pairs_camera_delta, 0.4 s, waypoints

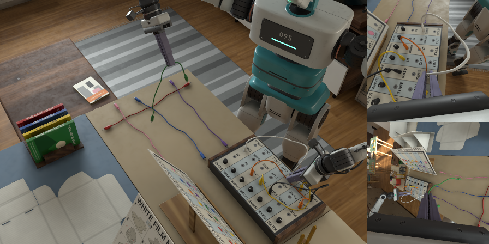R -45 -209 1430, 34 90 29, -50 -9 86, 2. L 397 203 1496, -38 34 86, 65 -57 50, 11. Base. Camera 1325, 0 -67 -75

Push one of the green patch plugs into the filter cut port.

R: position x=+1 y=+0 z=+1 grip=-2 | L: position x=+0 y=+0 z=+0 rotation rx=-0.1 ry=+0.0 rz=+0.6 grip=-11 | base forward=+0 left=+0 turn_left=+0.0
